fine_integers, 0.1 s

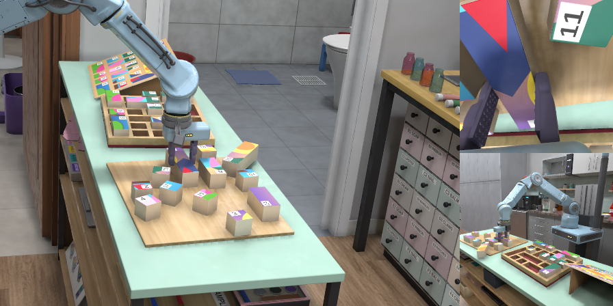R 661 -15 47, 1 0 -100, -95 -31 -1, 39. Base. Camera 678 -1659 763, 6 92 -39, 99 -3 10
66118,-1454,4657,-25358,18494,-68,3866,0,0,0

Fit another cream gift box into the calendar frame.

66118,-1454,4907,-25354,18491,-72,3278,-3,8,1
